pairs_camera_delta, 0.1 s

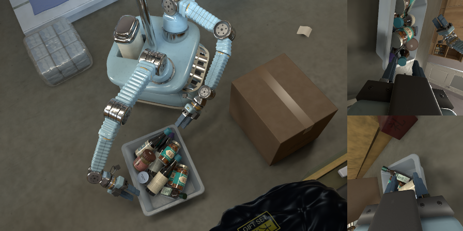R -193 389 1561, 76 54 37, -65 58 50, 44. L 37 50 1707, -60 75 27, -58 -19 -79, 44. Camera 1738, -11 -45 -89

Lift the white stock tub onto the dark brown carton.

R: position x=-1 y=+5 z=+14 | L: position x=+5 y=+4 z=+13
